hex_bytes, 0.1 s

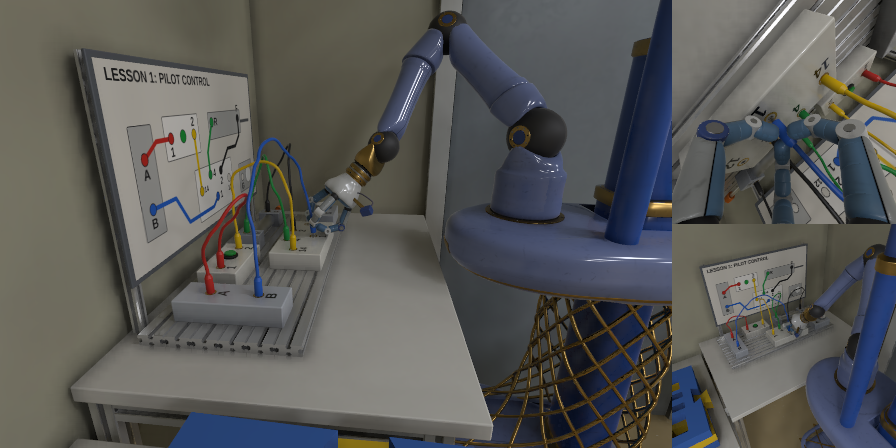R -60 293 847, -67 72 -15, -70 -69 -17, 12, tips 0 -15 130, 13 5 132, -12 5 132. Base. Camera 378, 0 32 95, 100 1 0

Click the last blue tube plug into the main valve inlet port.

7FE7F7814800800800FF180080B7F48137F380D7EE7EF80D800800800
